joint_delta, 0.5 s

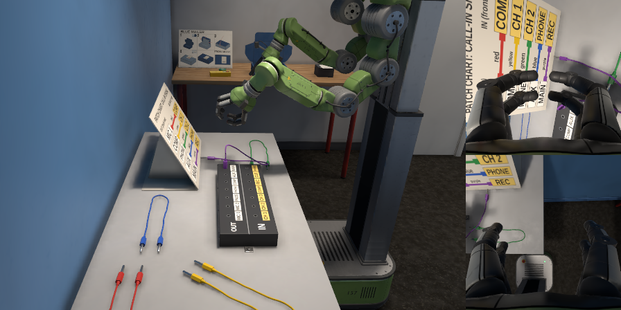R joints -6 -56 87 93 39 -116 134, 457 -160 258, 50 5 -87, 2 -100 -5, 126, tips 18 -74 147, 18 74 147, -18 74 147, -18 -74 147. L joints 14 -5 44 81 61 -107 27, 612 212 202, 56 -32 -76, -82 -11 -56, 15, tips 18 15 130, 18 -15 130, -18 -15 130, -18 16 131. Torso joints 766. Base. Camera 660 1530 678, -6 -90 -43, -100 5 3

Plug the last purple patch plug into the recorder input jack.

R500497506498501499500500t500500500i500500500m500500500r500500500 L409580482437447387320501t500500500i500500500m500500500r500501500 T498 B500500500
